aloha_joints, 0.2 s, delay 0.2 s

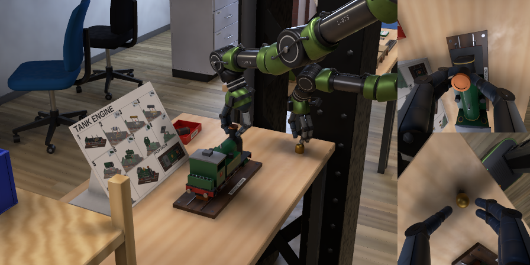R joints 8 -2 90 -18 -60 -145, 473 -299 909, -11 8 -99, -78 62 14, 42, tips 0 -30 146, 12 29 147, -12 29 147. L joints -26 49 28 7 -108 13, 612 -52 1005, 14 -3 -99, -96 23 -15, 17, tips 0 18 145, 12 -17 146, -12 -16 147. Torso joints 830. Base. Camera -82 1416 1756, 44 -79 -42, -88 -48 -2
[-0.460, 0.849, 0.492, 0.123, -1.877, 0.232, 0.13, 0.000, 0.018, 0.145, 0.012, -0.017, 0.146, -0.012, -0.016, 0.147, 0.144, -0.040, 1.563, -0.317, -1.045, -2.522, 0.33, 0.000, -0.030, 0.146, 0.012, 0.029, 0.147, -0.012, 0.029, 0.147, 0.830, 0.000, 0.000, 0.000]

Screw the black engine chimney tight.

[-0.514, 0.791, 0.601, -0.371, -1.809, -0.739, 0.02, 0.000, 0.001, 0.139, 0.012, -0.006, 0.143, -0.012, -0.004, 0.142, 0.144, -0.041, 1.564, -0.316, -1.045, -2.522, 0.33, 0.000, -0.030, 0.146, 0.012, 0.029, 0.147, -0.012, 0.029, 0.147, 0.830, 0.000, 0.000, 0.000]
